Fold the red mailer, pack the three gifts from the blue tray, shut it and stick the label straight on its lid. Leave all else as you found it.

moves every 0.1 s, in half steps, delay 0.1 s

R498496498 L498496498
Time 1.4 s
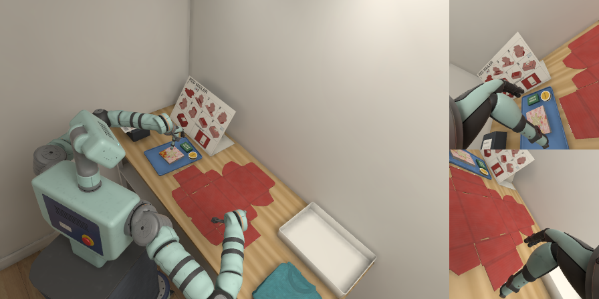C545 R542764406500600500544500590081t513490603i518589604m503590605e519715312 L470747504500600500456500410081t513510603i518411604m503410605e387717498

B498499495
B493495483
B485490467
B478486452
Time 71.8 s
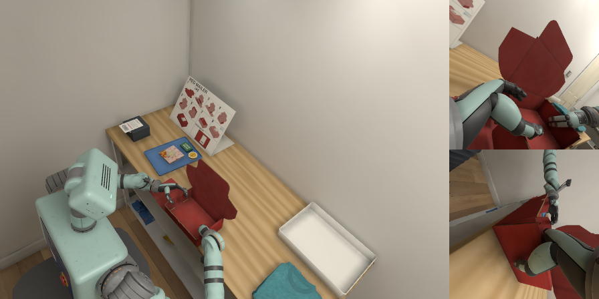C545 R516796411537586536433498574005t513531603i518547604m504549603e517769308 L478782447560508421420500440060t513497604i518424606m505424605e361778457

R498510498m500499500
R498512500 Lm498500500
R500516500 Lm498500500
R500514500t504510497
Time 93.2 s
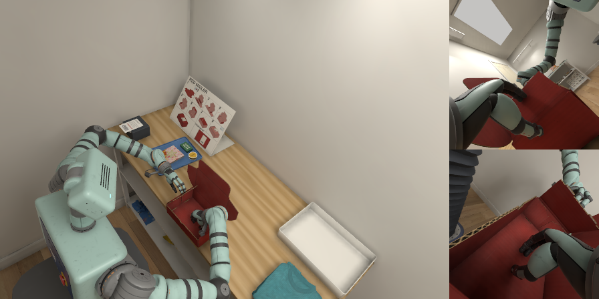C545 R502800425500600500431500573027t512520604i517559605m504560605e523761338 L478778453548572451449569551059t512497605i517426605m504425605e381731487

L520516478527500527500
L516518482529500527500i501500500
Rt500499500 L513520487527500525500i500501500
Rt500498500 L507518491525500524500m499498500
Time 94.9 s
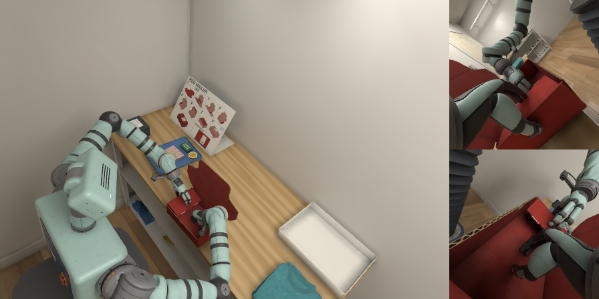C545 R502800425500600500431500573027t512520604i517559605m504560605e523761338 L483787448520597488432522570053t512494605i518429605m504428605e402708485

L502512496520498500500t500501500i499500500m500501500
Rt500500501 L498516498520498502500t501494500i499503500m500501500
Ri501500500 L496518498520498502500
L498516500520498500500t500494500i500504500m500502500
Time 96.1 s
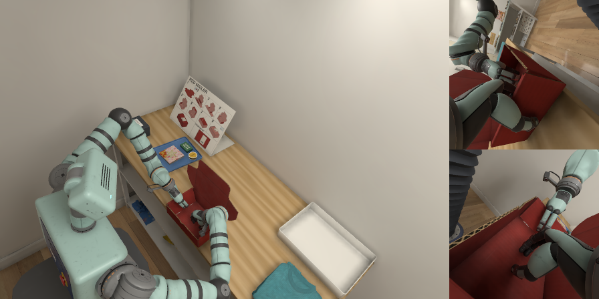C545 R502800425500600501431499573027t512520604i518559605m504561605e522761338 L481796450527593526429501571031t512482604i517439605m504438605e415696478

L494500503509500489500t501493498i500507499m500504499
L494498503509500489500t501492499i500507499m500504500
Rt500498501i500501500 L494498503509500491500t501492498i500508498m500504499
L494496503507500493500t500492499i500510498m500505500
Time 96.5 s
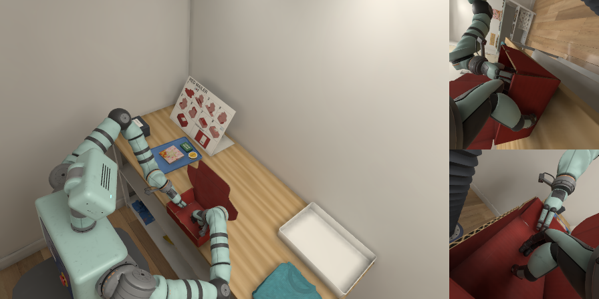C545 R502800425500600501431499573027t512520604i518559605m504561605e522761337 L480796450535588532430502571023t513477603i517441605m504442605e414698479

L494494505506500495500t500491498i500512497m500506499
L494494505t500491498i500513497
L496492504t500490497i500514496m500507497
L496492504t500490497i499515496m500508497
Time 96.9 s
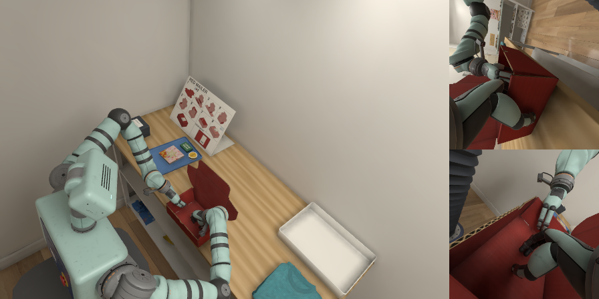C545 R502800425500600500431500573026t512522604i518560605m504561605e523761338 L479796451537586535430502571020t513475603i518441606m504442606e414698479

L496492504t500489497i499516495
Li499516495m500508497
Lt500487496i499517495
Lt500486495m500508497
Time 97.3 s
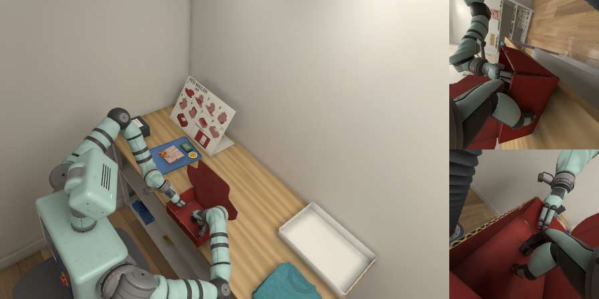C545 R502800425500600500431500573026t512522604i518561605m504561605e523761338 L479795451537586535430502571019t514474604i518442605m503443605e413697479

Lt500485495i499518494m500509497
Lt500484494
L498492502t500482493i500520493m501511496
L498488500t500481492i500519493
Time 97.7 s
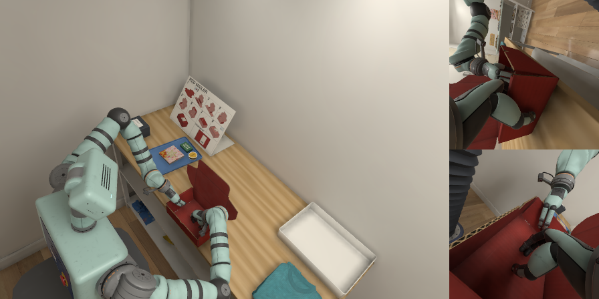C545 R502800425500600500431500573026t512522604i518561605m504561605e523761338 L479795452537586535430501571014t514473603i517446605m503446605e413697479

Lt500480493m501509497
L500490498t500480492i499516494m500508497
Lt500479491i499514494m500507497
Lt500478490i499514495m500507498
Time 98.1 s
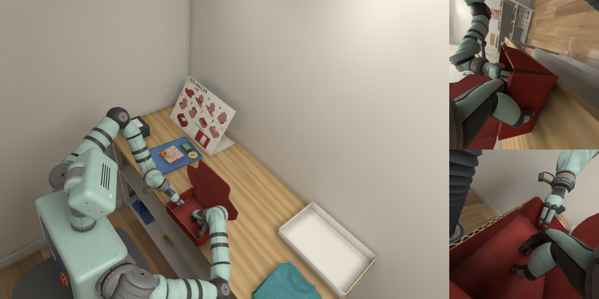C545 R502800425500600500431500573026t512521604i518560605m504560605e523761338 L479795452537586535430502571004t514470603i518453603m504452603e413697479

L502492498t501476489i498515494m500508498
Lt501474488i497516493m500508497
Lt500475489m500509497
L500498498t500478491i498513494m500507497
L500502498t499481492i497512495
L500504498t499482493i497510496m500506498
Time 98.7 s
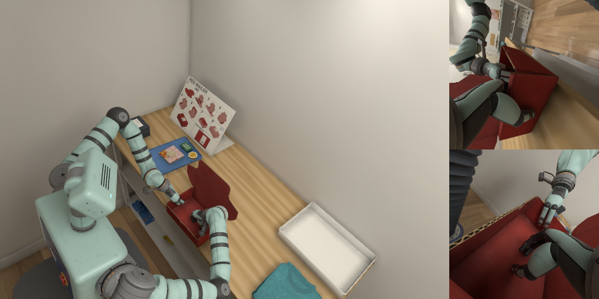C545 R502800425500600500431500573026t512521604i518560605m504560605e523761338 L479795452537586535430502571004t514470604i520454604m504453604e413697479

L500508498t499483493m500505497
L500510498t499484494i499509497m500505498
L502514498t500485494i500508497
L502516500m500504498
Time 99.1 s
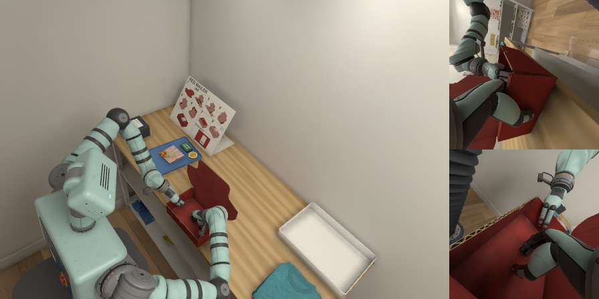C545 R502800425500600500431500573026t512522604i517560605m504560605e522761338 L479796452538586535430502571004t512470604i517454604m504453604e413698480

L502518500t502486495
L502518500i500507497
L500516500t504486495m500503499
hold
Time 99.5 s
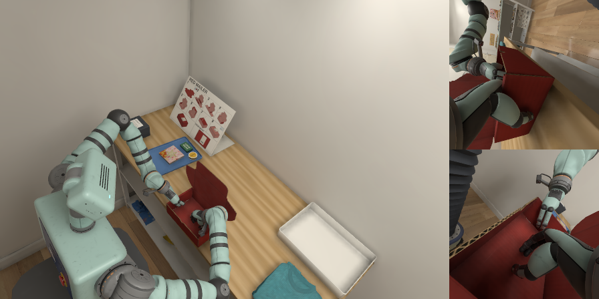C545 R502800425500600500431500573026t512522604i517560605m504560605e522761338 L479797451538586535430502571004t510471603i518455604m503454604e413700480

Lt505485495
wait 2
L500510502t503493498i499503499m500502499
L498510502t500501500i500501500m500501500
L498510502i500499500m500499500
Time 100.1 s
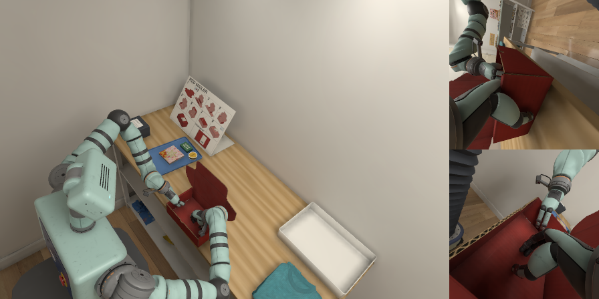C545 R502800425500600500431500573026t512522604i517560605m504561605e522761338 L479798452538586535430502571005t510472603i518454604m503453604e413700480

L498510504t500502500i500499500m500498500
L496512504t500502500i500498500m500497500
L496514504t500502500i500497500m500497500
L496518504t501508500i500488500m500490500
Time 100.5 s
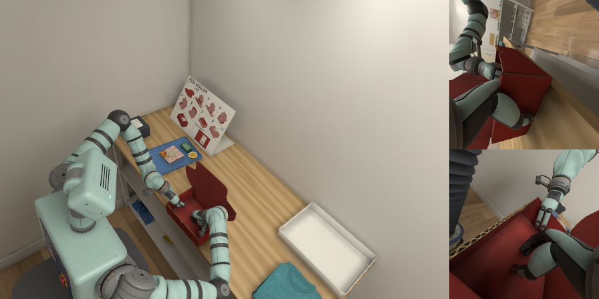C545 R502800425500600501431500573026t512522604i517561605m504561605e522761338 L479798452537586535430502571010t509474604i518452605m503451604e413701480

L496520504t502508501i500486500m500489501
L496520504t503506501i500490501
L496520504
R502512498498498500500
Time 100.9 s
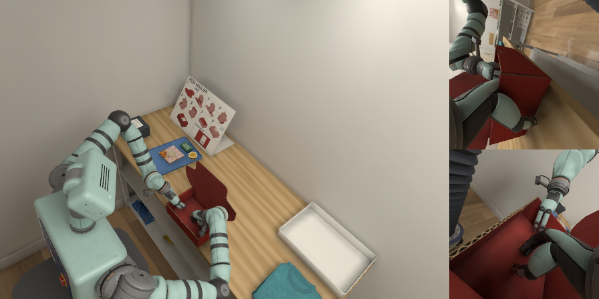C545 R502800425500600501431500573026t512522604i517561605m504561605e522761338 L479799451536587534429501571029t511482604i518440605m503440605e414701480

Li500499500m500499500
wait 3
R502508496i500500501 L497514506
R502506498t501491501i500504501m500505501 L497508506i500498500
R502498500500500498500t501484501i501512501m500512501 L499496506500500498500i500499500
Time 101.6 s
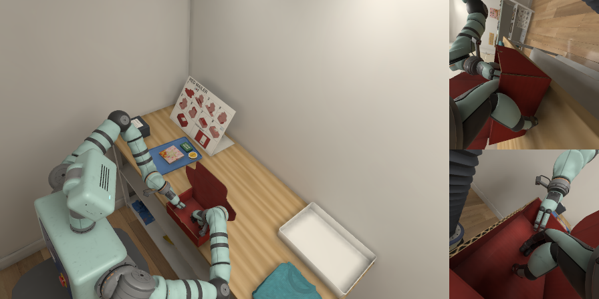C545 R502800425500600500431500572026t512522604i517561605m504561605e522761338 L479799451535587534429501571030t512482605i518439605m503439605e414701480

R502492502502500496500t500479500i500517500m500517500 L499482506496500500500
R501490508505500491500t500483500i500517500 L500468504491502509500i500501500
R501488514511498487500i500511499m500509500 L500458500484502518500
R504490520514498482500t500496500i500503500m500503500 L502452498478502524500
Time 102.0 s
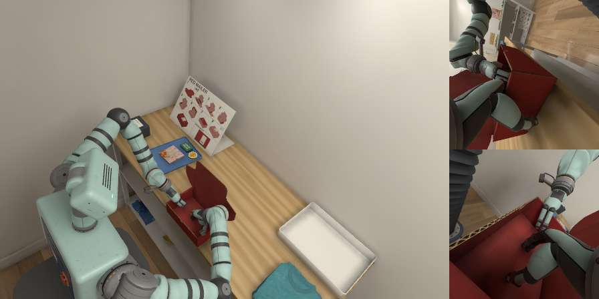C545 R503799426503600502431501572059t513504604i518576606m504576605e523760338 L479796453532590530429501571031t512482605i518438605m503439605e412697480

R506496523516498480500 L502452498477504527500
R507498527516496478500 L504454502475504527500
R507498529518496478500i500499500 L502456504475502529500
R507500529518498478500 L493454511478502524500
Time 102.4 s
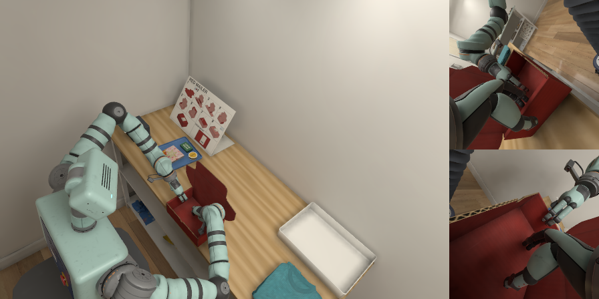C545 R505798432517598513429502571067t512500604i518579606m504579605e522761340 L479786452515598513431501572030t512482605i518439605m503439605e410689478

R507500527518498480500 L480452518482502518500
R507498525516498482500 L468456525489500511500e466486505
R513498525512498485500 L464464526497500506500e462486506
R519500524507498489500 L476478517
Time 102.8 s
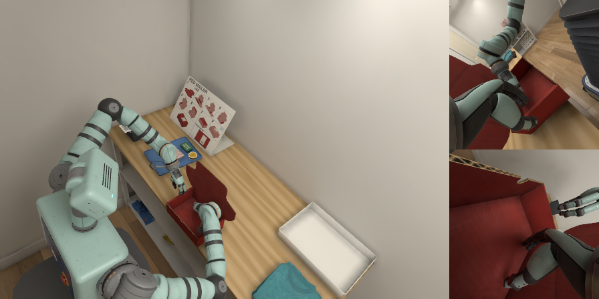C545 R507798439530592526429504570066t512500604i518578606m504579605e519764341 L475776456501600500431500573030t512482605i518439605m503439605e405684477

R524500522504500496500 L489488507
R524500516e494500517
R521496512
R506492501
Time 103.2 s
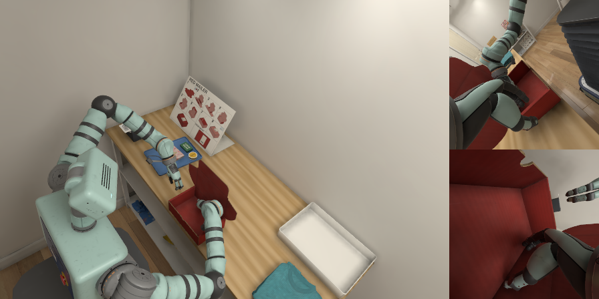C545 R512798444534589529428505570066t513500604i518578606m504579605e518764344 L472773459500600500432500573030t512482605i518439605m503439605e402683478

R491488491 L498498498
R484484484 L498498498
R482484484
R487490487
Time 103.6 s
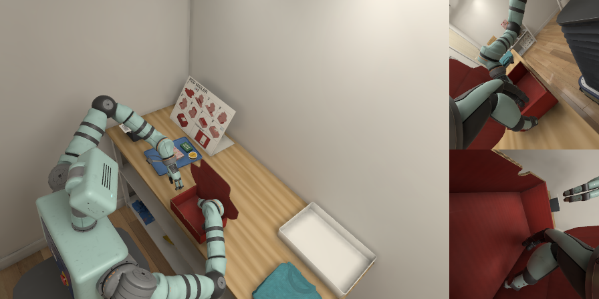C545 R512796443534589529428505570066t513500604i518578606m504579605e519763344 L472773459500600500432500573030t512482605i518439605m503439605e402683478

hold
R498496498
hold
hold
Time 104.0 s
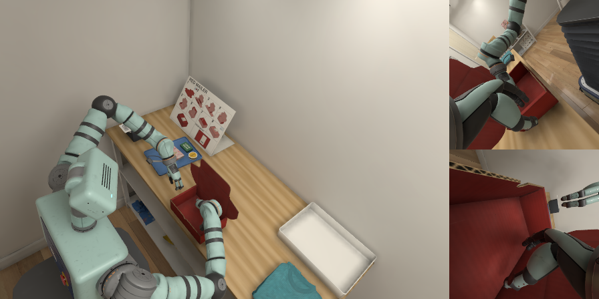C545 R510795442534589529429505570066t513500604i518578606m504579605e519763343 L472773459500600500432500573030t512482605i518439605m503439605e402683478

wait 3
R500498496 L498496498
hold
L498498498
L498498498
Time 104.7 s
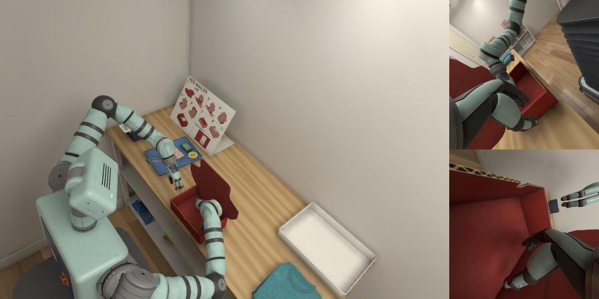C545 R510795442534589529429505570066t513500604i518578606m504579605e519763343 L472773459500600500432500573030t512482605i518439605m503439605e402683478

hold
R498494498t500498500i500502500m500502500 L498498500t501503500i500497500m500497500
R498482496 L493498515t501509500i500492500m500492500
R497466490500500502500 L489500533t500514500i500486500m500487500
R491446475501502506500 L484502562t500517500i500483500m500483500e476530519
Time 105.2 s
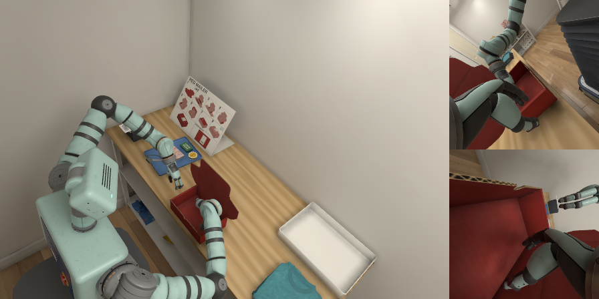C545 R510793441534589529429504570070t513498604i518580606m504580605e520763343 L471774461500600500432500573040t513487605i518434605m503434605e401683478

R488432457501504512500 L479504585500498500500t500518500i500482500m500482500e468540523
R496436438500506518500 L474504599t500516498i500486499m500484500e470546523
R508446423500508522500 L473504605i500491498e482542518
R533464414500508524500 L473506607e493542515
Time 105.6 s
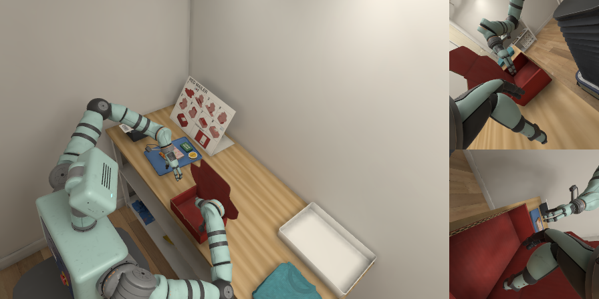C545 R509780431526592529431497572070t513498604i518580606m504580605e525758335 L466775481500600499431500572081t513508604i518413605m503414605e394690482

R553480410501508526500 L474504603e503538512
R561488407501508526500 L477504593500498500500t500501500i500497499e513536507
R558488403501508526500 L482502576
R546482399500508524500 L487500550
